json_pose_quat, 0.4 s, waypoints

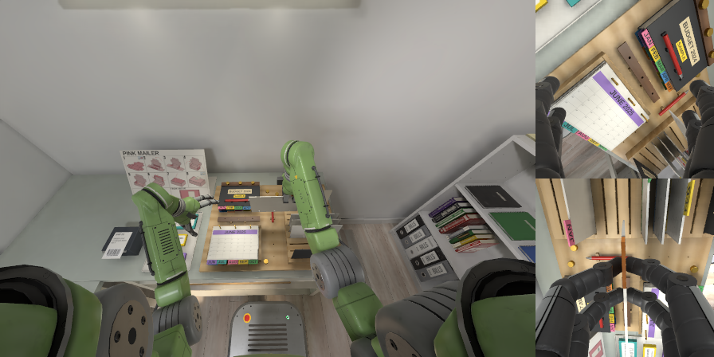R 505 -91 264, 9 -1 -100, -100 0 -9, 0, tips 19 -6 145, 18 6 146, -18 6 145, -18 -6 145. L 450 253 220, 30 -21 -93, 75 -54 37, 126, tips 18 74 147, 18 -74 147, -18 -74 147, -18 74 147. Base. Camera 109 0 864, 63 -1 -77, -1 -100 0
{"right": {"position": [0.505, -0.091, 0.264], "rotation": [0.032, -0.706, 0.706, -0.035], "gripper": 0.000, "thumb": [0.019, -0.006, 0.145], "index": [0.018, 0.006, 0.146], "middle": [-0.018, 0.006, 0.145], "ring": [-0.018, -0.006, 0.145]}, "left": {"position": [0.450, 0.253, 0.220], "rotation": [0.167, 0.874, 0.448, 0.088], "gripper": 0.126, "thumb": [0.018, 0.074, 0.147], "index": [0.018, -0.074, 0.147], "middle": [-0.018, -0.074, 0.147], "ring": [-0.018, 0.074, 0.147]}, "base": [0.000, 0.000, 0.000]}

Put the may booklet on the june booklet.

{"right": {"position": [0.496, -0.010, 0.280], "rotation": [0.084, -0.702, 0.703, -0.084], "thumb": [0.019, 0.024, 0.124], "index": [0.018, -0.037, 0.111], "middle": [-0.018, -0.035, 0.112], "ring": [-0.018, 0.036, 0.112]}, "left": {"position": [0.450, 0.254, 0.220]}}
